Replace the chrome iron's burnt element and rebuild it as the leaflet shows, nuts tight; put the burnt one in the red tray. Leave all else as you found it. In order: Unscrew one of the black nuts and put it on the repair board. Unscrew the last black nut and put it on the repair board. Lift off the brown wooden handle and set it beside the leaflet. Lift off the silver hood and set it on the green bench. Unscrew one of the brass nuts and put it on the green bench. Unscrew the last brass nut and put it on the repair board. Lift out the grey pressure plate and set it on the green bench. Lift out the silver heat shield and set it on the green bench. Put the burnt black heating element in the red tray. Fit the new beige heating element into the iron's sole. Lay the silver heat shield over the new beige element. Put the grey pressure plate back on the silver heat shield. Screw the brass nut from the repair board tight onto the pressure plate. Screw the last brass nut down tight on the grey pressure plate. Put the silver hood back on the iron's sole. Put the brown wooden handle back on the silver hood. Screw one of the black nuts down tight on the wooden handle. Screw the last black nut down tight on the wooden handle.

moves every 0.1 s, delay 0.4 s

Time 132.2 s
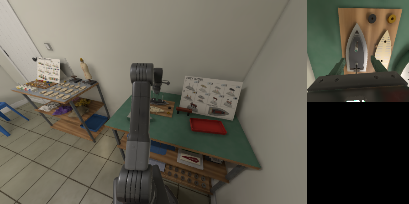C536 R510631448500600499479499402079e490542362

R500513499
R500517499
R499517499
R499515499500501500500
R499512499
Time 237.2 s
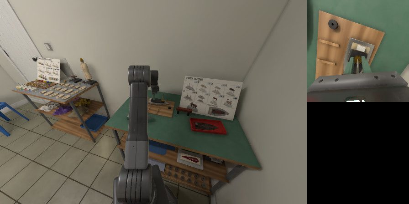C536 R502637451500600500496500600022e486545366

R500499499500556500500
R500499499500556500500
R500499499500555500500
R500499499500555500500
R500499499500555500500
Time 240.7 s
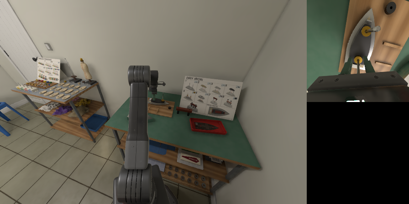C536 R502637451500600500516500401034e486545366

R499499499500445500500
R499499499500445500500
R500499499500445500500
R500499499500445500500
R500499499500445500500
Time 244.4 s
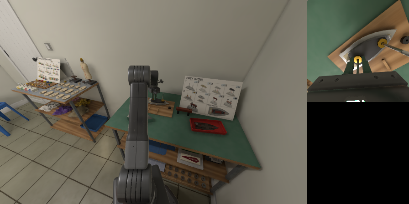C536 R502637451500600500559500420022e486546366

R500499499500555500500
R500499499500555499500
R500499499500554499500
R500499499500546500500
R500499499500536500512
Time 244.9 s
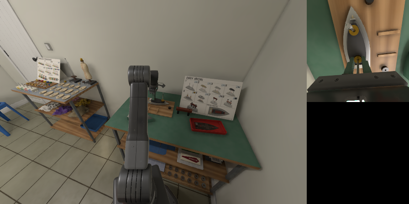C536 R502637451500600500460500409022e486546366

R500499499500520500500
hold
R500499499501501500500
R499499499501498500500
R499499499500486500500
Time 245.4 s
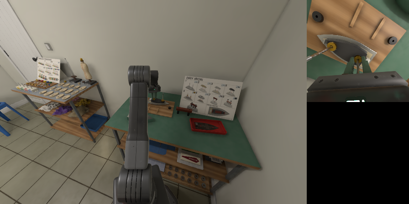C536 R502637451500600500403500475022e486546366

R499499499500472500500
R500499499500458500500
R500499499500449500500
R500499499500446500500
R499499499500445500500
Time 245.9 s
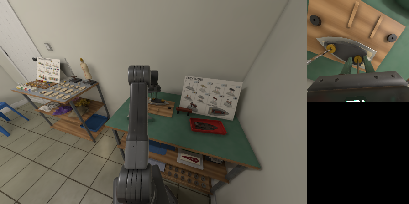C536 R502637451500600500404500472034e486545366

R499499499500445500500
R500499499500445500500
R500499498500445500500
R500499498500445500500
R499499499500445500500
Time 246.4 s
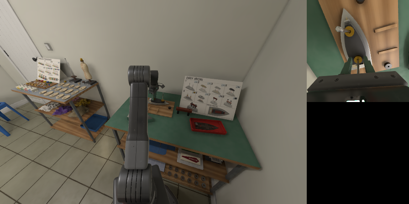C536 R502637451500600500465500406034e486546366

R499499500500445500500
R499499499500445500500
R500499499500444500500
R500498499500444500500
R500499499500445500500
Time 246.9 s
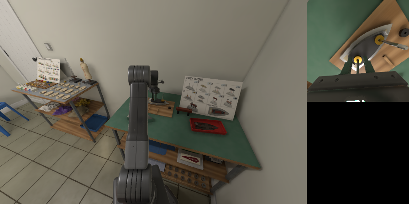C536 R502637451500600500564500423034e486545366

R499499499500445500500
R499499499500445500500
R500499499500445500500
R500499499500445500500
R500499499500445500500
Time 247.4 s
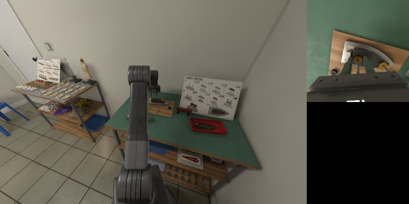C536 R502637451500600500598500518034e486545366

R499499499500446500500
R499499499500454500500
R500499499500465500466
R500499498500480500500
hold
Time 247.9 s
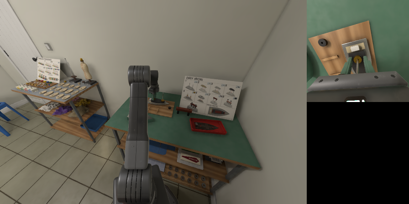C536 R502637451500600500534500594034e486546366

hold
hold
hold
hold
hold
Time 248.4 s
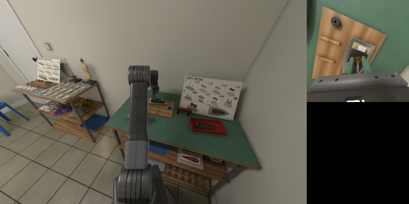C536 R502637451500600499480501598023e486546366

R499499499501514500500
R499499499501529500500
R499499499500542500500
R500499499500551500500
R500499499500554500500
R500499499500554500500
R499499499500555500500
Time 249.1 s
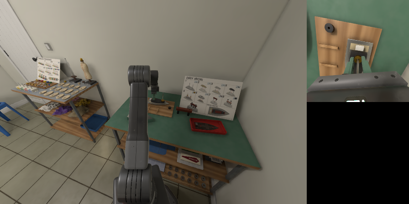C536 R502637451500600500510500599022e486545366

R499499499500555500500
R499499499500555500500
R500499499500555500500
R500499499500554500500
R500499499500554500500
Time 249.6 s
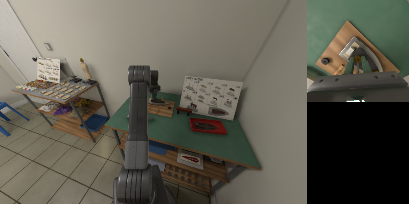C536 R502637451500600500591500542022e486545366

R500499499500555500500
R500499499500555500500
R500499499500555500500
R500499499500555500500
R500499499500555500500
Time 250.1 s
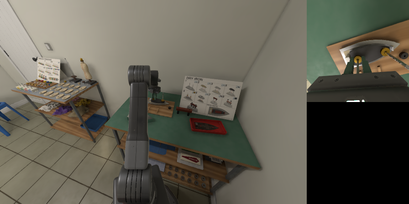C536 R502637451500600500583500444022e486545366

R500499499500553500500
R500499499500545500500
R500499499500537500500
R500499499500532500500
R500499499500529500500
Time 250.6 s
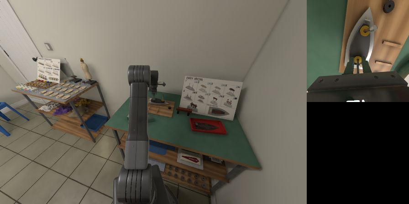C536 R502637451500600500493500400022e486545365

R500499499500524500500
R500499499500518500500
R500499499500510500500
R500499499500505500500
hold
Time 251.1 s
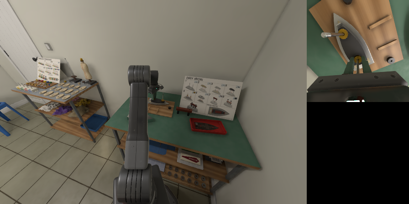C536 R502637451500600500435500424022e486545365

hold
R499499499500501500515
hold
hold
hold
R500499499
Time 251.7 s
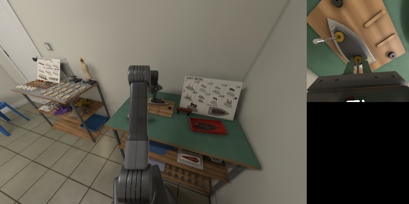C536 R502637451500600500427500432023e486545366

hold
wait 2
R499492499
R499484499
R500470499
R500459499
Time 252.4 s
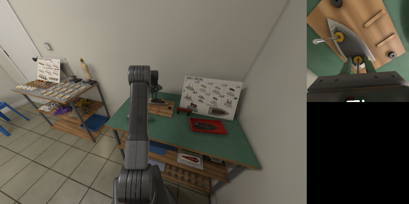C536 R502637451500600500426500433038e486545366

R499450498
R497450495500499499500
R493461485500496499500
R487475474500493500500
R480487461500489500500
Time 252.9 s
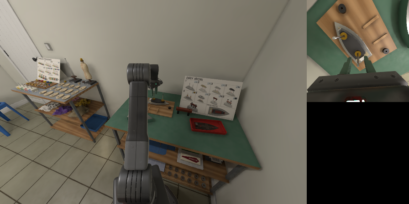C536 R502622451500600500426500433038e486542363

R476495452500486500507
R474499448500485500500
R474500447499484500500
R474503447499484500500
R475508448500485500500
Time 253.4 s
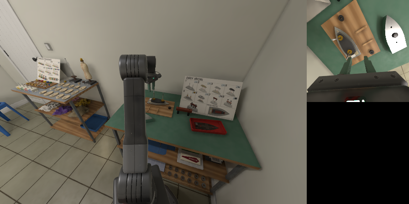C536 R495607438500600500436501423038e483531350

R476517451500486500500
R478526456499488501500
R484534467499491501500
R491537479500494500500
R496529490
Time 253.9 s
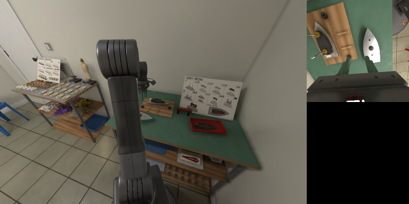C536 R482610409501600501461501408045e480517325

R498518496
R500508499
R500502500
hold
R500499499
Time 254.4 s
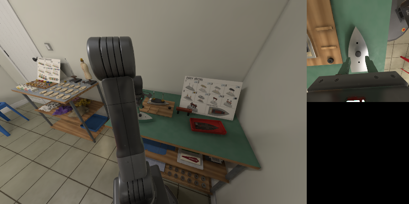C536 R476627397500600500473501404045e477515320

R500500499
R500506499500499500500
R500512499
R500515499
R500517499
R500515499
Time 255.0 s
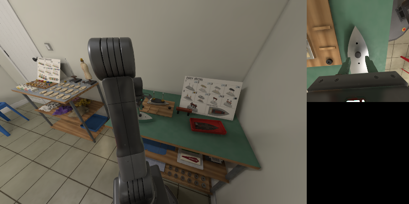C536 R476629397500600500472501404045e477516322

R500511499
R500506499
hold
hold
R500499499500500500460
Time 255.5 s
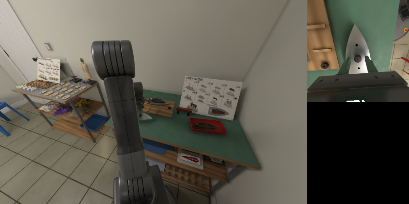C536 R476637397500600500473500404045e476518326

R500499499500500500460
R500500499500500500460
hold
R501499499500500500464
hold
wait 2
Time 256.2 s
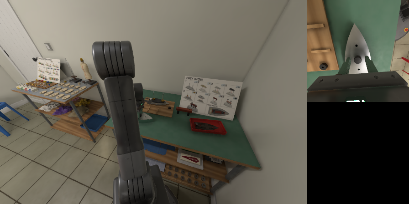C536 R475638397500600500473500404036e476518327

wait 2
R500491500
R500481500
R500465499
R500451499
R502442502
R506439508
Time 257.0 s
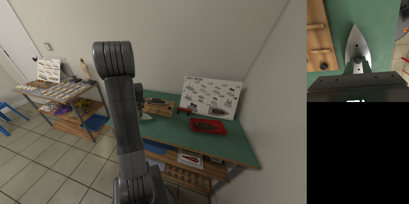C536 R476637397500600500473500404023e476518327

R512441517
R518447525
R526460535
R532471544
R535484549
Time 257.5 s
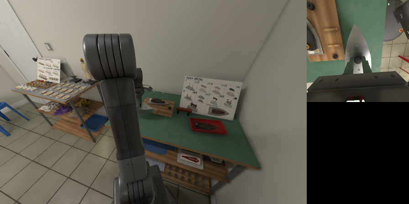C536 R477611398500600500473500404023e479513315

R536492550
R537497550
R537499549
R533500545
R528501538
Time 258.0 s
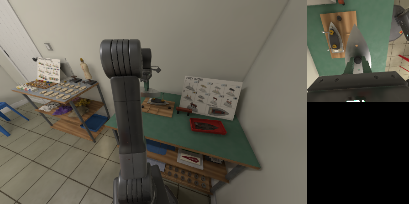C536 R491591419500600500473500404023e482518328

R518510524
R509523512
R502535504
R500542500
R499534498
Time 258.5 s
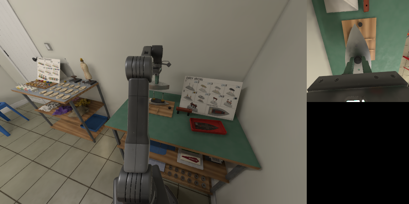C536 R510591445500600499473500404023e489534354

R499520498
R499508498
hold
hold
hold
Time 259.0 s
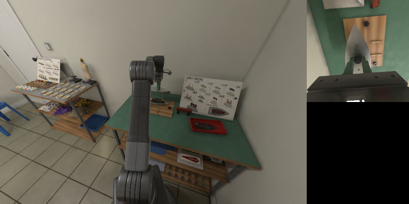C536 R512610448500600500473500404023e490539359

R499502499
R499506499
R499508499
R499506499
R499503499
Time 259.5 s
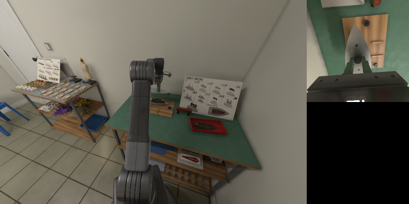C536 R512613448500600500473500404023e490539359

hold
hold
hold
R500504499
R500511499
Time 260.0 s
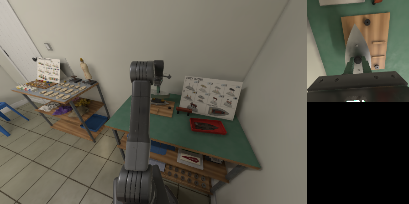C536 R512616448500600500473500404023e490539360

R499519498
R499525498
R499525499
R500521499
R500514499
R499509499
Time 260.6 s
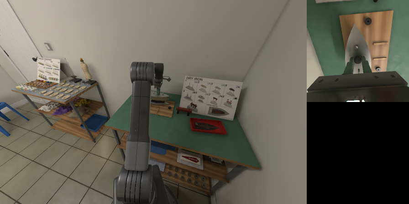C536 R512623448500600500473500404023e490540361

R499504499
hold
hold
R500500499500500501518
hold
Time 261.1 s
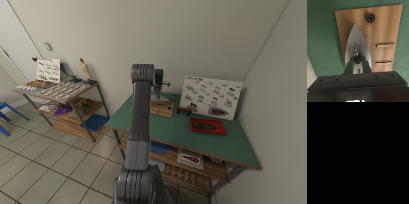C536 R512633448500600500473500404023e491543363

hold
hold
hold
hold
hold
hold
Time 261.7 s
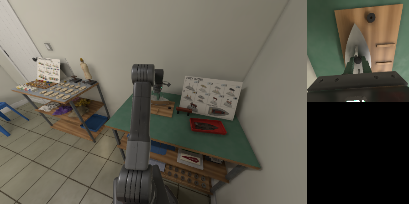C536 R512633448500600500473500404031e491543364

R499492499
R499483498
R501468498
R504458496
R513455489
R523459481
R535472473
